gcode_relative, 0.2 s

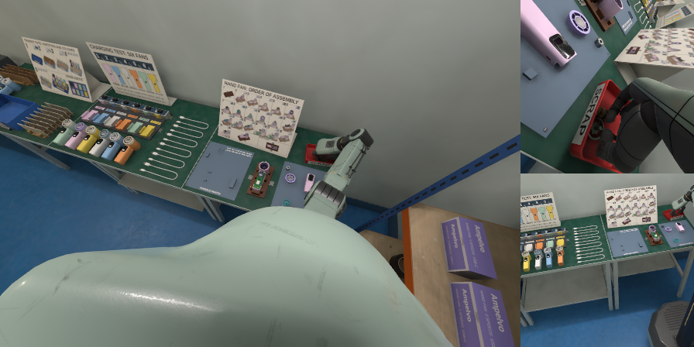R 745 -112 831, 34 -16 -93, 5 99 -16, 4, tips 22 39 129, 25 72 131, 8 53 77, -14 50 69. Base. Head 19 60. Camera 93 21 1649, 47 16 -87, 32 -95 0

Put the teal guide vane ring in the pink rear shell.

G91 G1 X0.0 Y-0.1 Z7.3 A0.0 B0.0 C0.0 S4.2
M100 (middle) 0.0 -0.8 4.8
M100 (ring) 0.0 -0.6 3.6
